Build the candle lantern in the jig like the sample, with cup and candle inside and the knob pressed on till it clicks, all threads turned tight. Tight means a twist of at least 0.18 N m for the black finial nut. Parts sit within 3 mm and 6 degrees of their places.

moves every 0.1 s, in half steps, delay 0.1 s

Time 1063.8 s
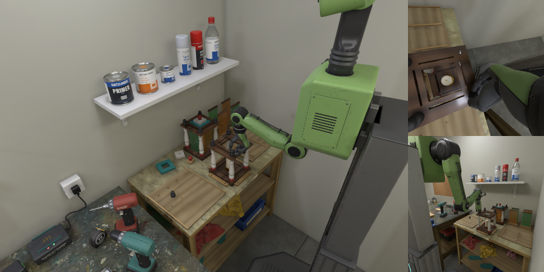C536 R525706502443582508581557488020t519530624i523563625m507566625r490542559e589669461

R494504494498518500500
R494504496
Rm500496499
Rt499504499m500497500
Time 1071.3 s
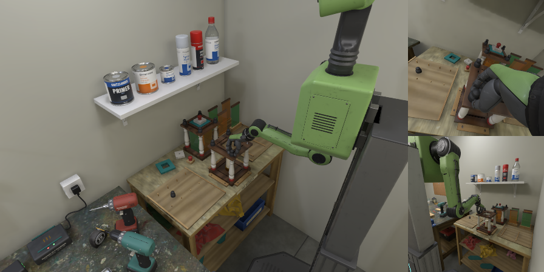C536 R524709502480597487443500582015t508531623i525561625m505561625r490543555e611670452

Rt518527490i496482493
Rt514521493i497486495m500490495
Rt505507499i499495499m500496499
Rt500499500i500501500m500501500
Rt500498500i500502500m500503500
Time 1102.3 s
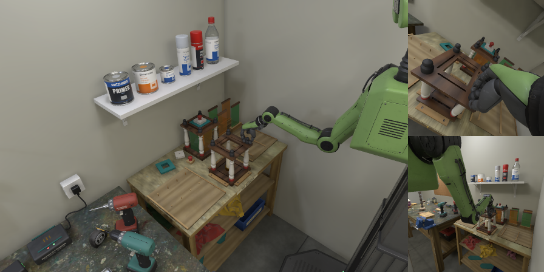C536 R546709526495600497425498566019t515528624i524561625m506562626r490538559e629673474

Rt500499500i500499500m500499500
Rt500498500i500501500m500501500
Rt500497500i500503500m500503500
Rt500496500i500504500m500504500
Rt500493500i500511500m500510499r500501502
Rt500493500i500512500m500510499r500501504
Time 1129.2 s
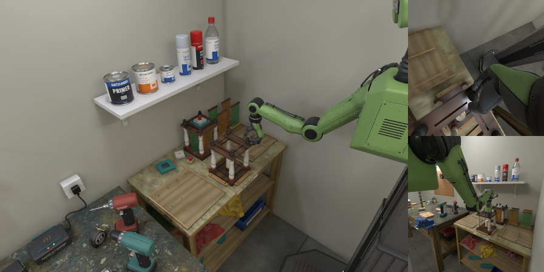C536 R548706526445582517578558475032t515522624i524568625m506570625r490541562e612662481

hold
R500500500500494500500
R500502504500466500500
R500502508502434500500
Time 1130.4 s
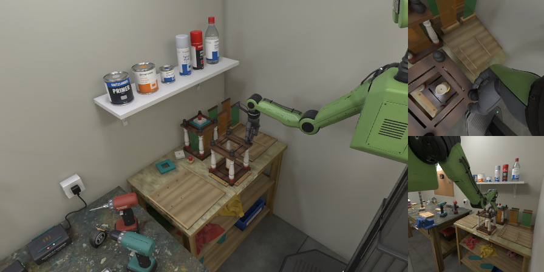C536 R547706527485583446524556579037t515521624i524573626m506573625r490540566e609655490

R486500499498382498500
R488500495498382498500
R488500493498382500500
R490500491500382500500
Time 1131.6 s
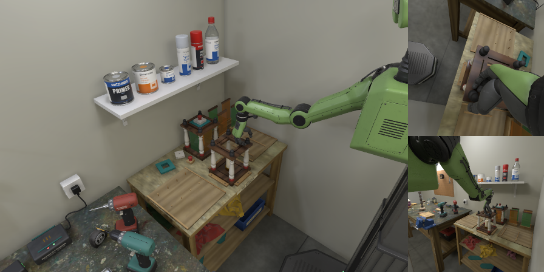C536 R546706525547582533432558454037t515521624i524573626m506573625r490540566e599648486

R514500495498382500500
R514500497498382500500
R514500501498384500500
R514500505500386502500
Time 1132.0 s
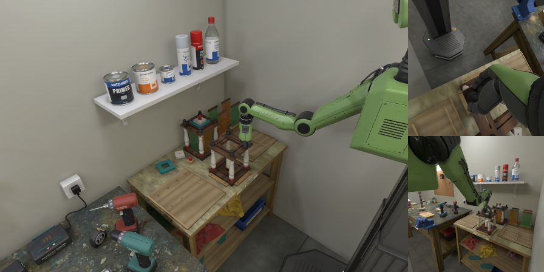C536 R547706525500582557499557418037t515521624i524573626m506573625r490540566e604657481

R512500507500396502500
R508500506500412500500
R504500506500448500500
hold
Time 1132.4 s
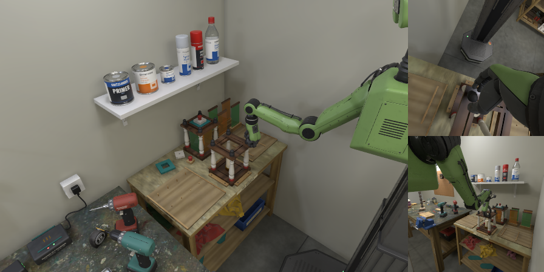C536 R548706525463582543551557436037t515521624i524573626m506573625r490540566e609660480

R500500500500498500500
R500500500
Rt500505500i500494500m500496500
Rt500506500m500495500
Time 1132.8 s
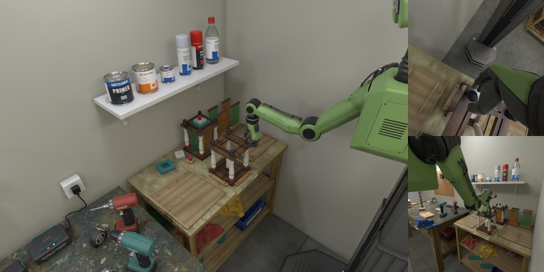C536 R548706525462582542553557438037t515521624i524573626m506573625r490540566e609661480

Ri500493500m500495500
Rt500505500i500493500m500495500
Rt500499500i500493500m500495500
Rt500499500i500498500m500495500
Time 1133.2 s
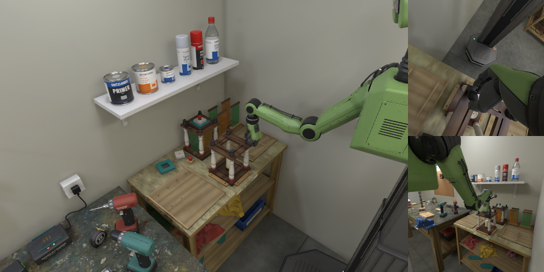C536 R548706525462582542553557437025t515526625i524565626m506566625r490540566e609660480

Rt500502500i500497499m500499500
Rt501512497i499494498m500497498r500500499
Rt502520495i499490497m500494497r500500497
Rt502524492i498488496m500490495
R500500500500504500500t502522493r500500497
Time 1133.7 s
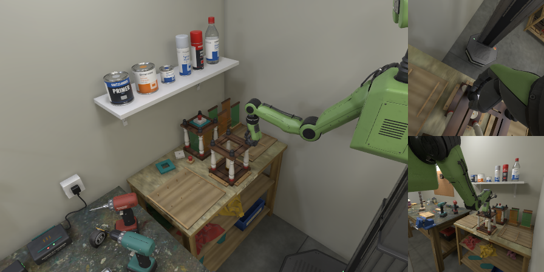C536 R548706525462582542553557437022t515527624i524563626m506565625r490540565e609660480

R498500498500534500500t502522493m500489496r500500497
R494502496500568500500
R490502497500594500500r500500497
R486502499500610498500
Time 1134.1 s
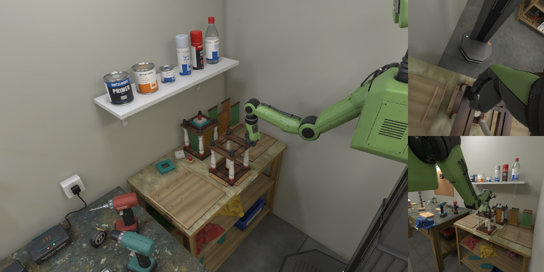C536 R547706525478583552531556423021t514527624i524561625m506565625r490540561e606658480

R486502501502616498500t504523493r500501497
R486502505502618500500
R488502507502618500500
R492502508502618500500i498491497r500501499
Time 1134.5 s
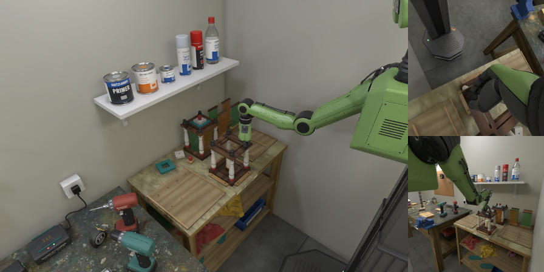C536 R546706525519582554472557423021t514527624i524561625m506565625r490541558e601653483

R495502512502618500500
R497502514502618500500
R501502514502618500500t506523493r500501499
R505504516502618500500
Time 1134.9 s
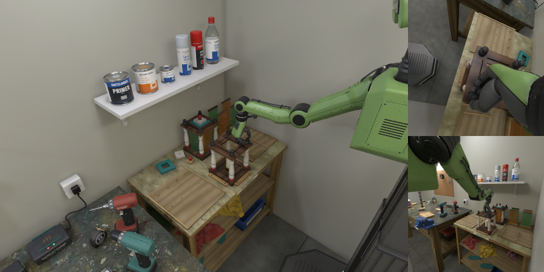C536 R545706526556582516421558479020t513528624i524560625m506566626r490542557e598645489

R507504516502618500500t506517495i499495499m499490496
R511504513502618500500t506510497i500498500m499492497r500500501
R515506511502618500500t506507498i500499500m499494497r500499503
R516506509500618500500
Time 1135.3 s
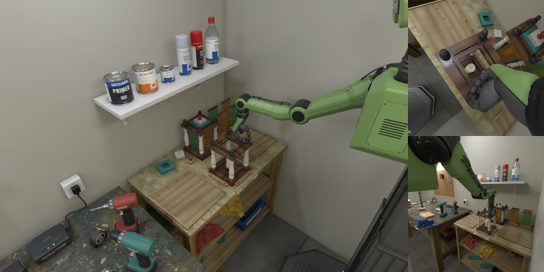C536 R545705527551582475428557539019t514529624i524560625m506566626r490543556e599645492

R518506505500618500500t502506499r500499503
R520506503500618500500t500506499m500494498r500499503
R522506499500618500500t498505499i499498499m501496499
R522504495500618500500
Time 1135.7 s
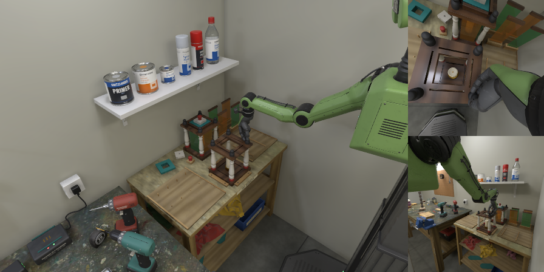C536 R546705528508583445490556582018t518530624i524560625m506566625r490541560e607653491

R522506491500618500500
R519506487500618500500
R517506483498618502500
R513506481498616502500
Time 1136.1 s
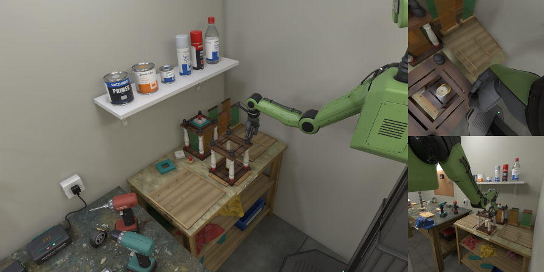C536 R547705528467583455548556568019t517530624i523560625m507566625r490541561e611658488

R509506480496616500500
R505506478496614500500
R501504478496604500500
R497504480496586500500
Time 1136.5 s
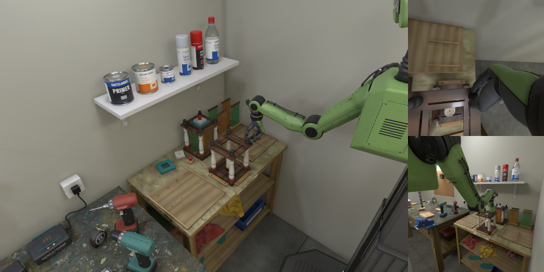C536 R548705527443582495581558509019t517529624i523559625m507566625r490541561e613662484

R495504486498552500500
R496504490498520500500
hold
hold
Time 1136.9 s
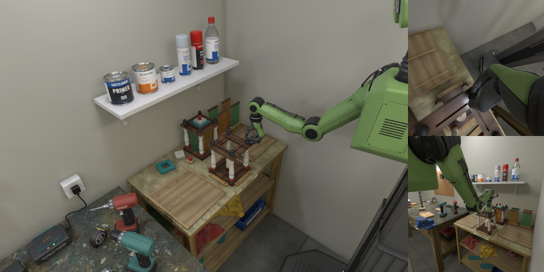C536 R549706527445582518578558475019t517529624i523559625m507566625r490541561e612662482

Rt499505499i500499500
Rt500502500m500499500
Rt500499500i500501500m500501500
Rt500498500i500503500m500503500
Rt500497500i500504500m500504500
Rt500496500i500505500m500505500
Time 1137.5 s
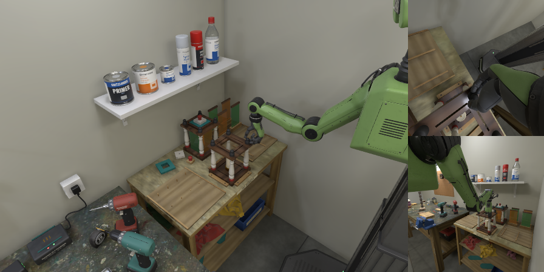C536 R548706526445582517578557474024t517526624i524562625m507568625r490541561e612662482

Rt499493500i500511500m500504500r500500502
Rt498495500i499511500m500503500r500500503
Rt498497500i500509500r500500504
Ri500502501
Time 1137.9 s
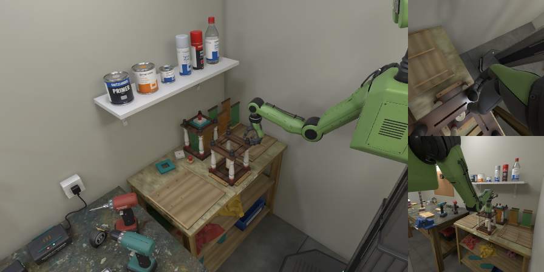C536 R548706526445582517578557475037t516520624i523573625m507572625r490541563e612662481

R500500500500494500500
R500502504500466500500
R500502508502434500500i500499500
R501500512502406500500
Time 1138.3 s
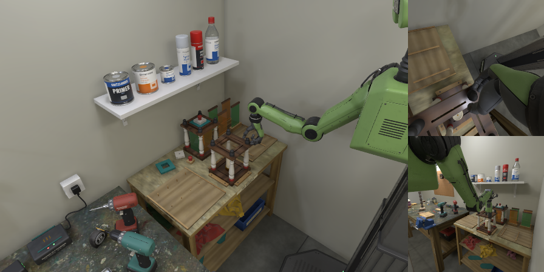C536 R548706526443582508581557488038t515520624i524573626m507572625r490541565e612662482

R499500514502390498500
R495500512502384498500
R491498510502382498500
R490498508500382498500
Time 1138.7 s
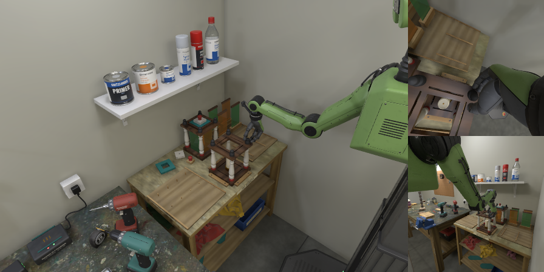C536 R548706527459583462560556556038t515520624i524573626m507572625r490541565e612660487

R488500507500382498500
R488500505500384498500
R486500501500382498500
R486500497498382498500
